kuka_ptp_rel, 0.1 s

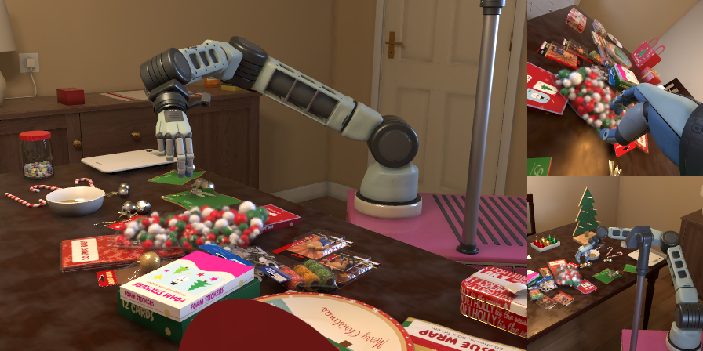R joints -2 62 83 81 -35 51 -39, 710 510 108, -6 12 -99, -35 93 13, 34, tips 12 16 104, 20 63 105, 5 63 105, -8 34 56, -18 33 50. Camera 441 1573 387, 10 -96 -26, -99 -11 1

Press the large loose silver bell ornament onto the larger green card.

PTP_REL {A1 0.93, A2 0.42, A3 -0.53, A4 -1.22, A5 -0.27, A6 -0.56, A7 0.75}
